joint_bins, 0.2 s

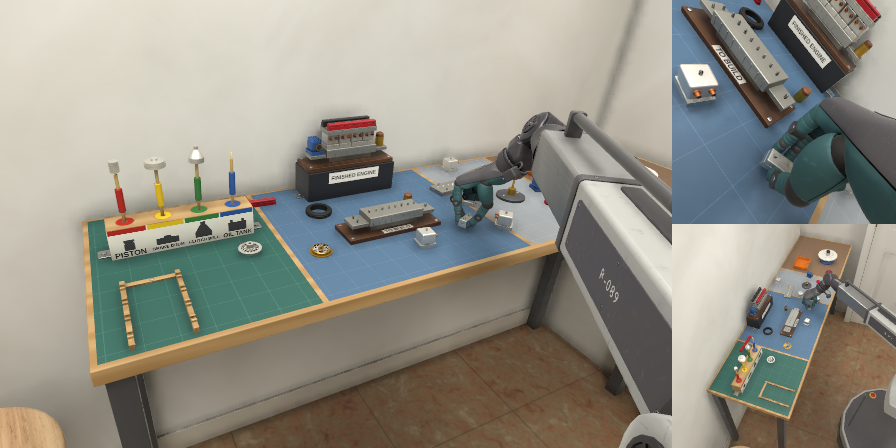R joints 21 89 205 33 -71 -64, 768 -167 24, -1 0 -100, 80 60 -1, 13, tips 15 34 121, 23 62 123, 6 62 123, -8 30 74, -17 31 65. Torso joints 522. Base. Camera -29 282 475, 86 -18 -48, -18 -98 4

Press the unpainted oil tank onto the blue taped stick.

128 137 128 126 121 133 1 128 128 128 128 128 128 128 128 128 128 128 127 128 127 126 128 128 128 128
